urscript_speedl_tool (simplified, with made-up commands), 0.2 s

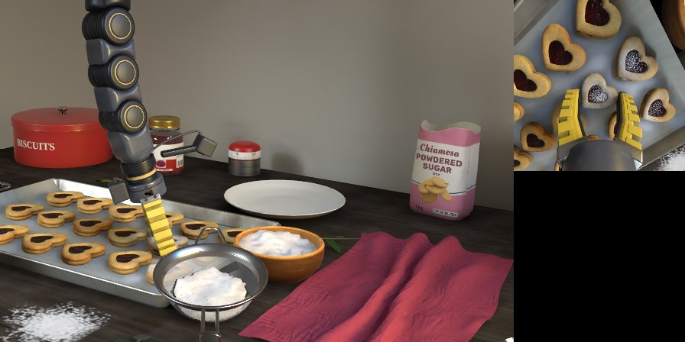R -119 335 915, 27 96 8, 28 0 -96, 50. Camera 357, 1 25 97, 100 -3 0

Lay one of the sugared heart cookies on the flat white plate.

speedl(in_tool([0.014, 0.000, -0.044, 0.00, 0.00, 0.00]), a=5)
rq_move(122)
